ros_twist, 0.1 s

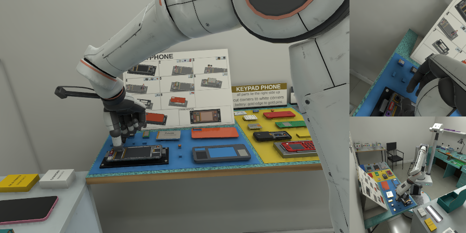R 661 -236 25, -4 7 -100, 45 -89 -8, 4, tips 24 49 155, 25 86 157, 9 61 105, -14 57 94, -30 55 85. Camera 199 216 378, 47 -79 -39, -87 -48 -6

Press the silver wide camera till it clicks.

twist: {linear: {x: -0.012, y: -0.004, z: 0.065}, angular: {x: 0.00, y: 0.00, z: 0.00}}
gripper: {position: 0.007}
thumb: {thumb_x: -0.005, thumb_y: -0.009, thumb_z: 0.000}
index: {index_x: 0.000, index_y: 0.000, index_z: 0.000}
middle: {middle_x: 0.000, middle_y: 0.000, middle_z: 0.000}
ring: {ring_x: 0.000, ring_y: 0.000, ring_z: 0.000}
little: {little_x: 0.000, little_y: 0.000, little_z: 0.000}
